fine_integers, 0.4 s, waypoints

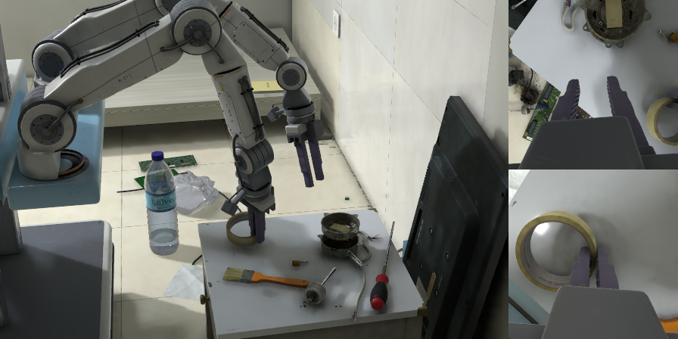R 687 -107 33, 6 29 -96, 58 -79 -20, 7. L 825 -47 133, 18 -18 -97, -71 -71 0, 31. Camera 475 -1714 996, 11 89 -44, 99 -14 -2
68651,-10692,3261,-27403,-8684,-2091,654,82525,-4740,13316,27946,-11557,3532,3082

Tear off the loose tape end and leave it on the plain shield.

68788,-10635,2351,-29562,-9265,-373,642,79252,4104,15379,27969,-11568,3449,3082
